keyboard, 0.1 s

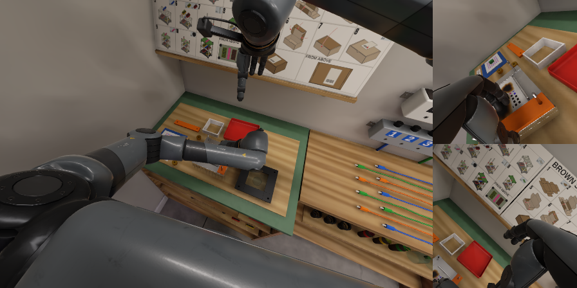R 77 258 377, 0 100 0, 27 0 96, 96, tips 17 -13 122, 29 106 123, 6 107 125, -18 107 121. L 49 630 360, 0 100 1, 91 0 -42, 48, tips 17 -14 124, 26 -79 125, 6 -79 125, -13 -40 66. Base. Head 16 56. Camera 711, 0 83 56, 100 0 0

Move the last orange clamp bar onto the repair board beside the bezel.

L> d1 f1
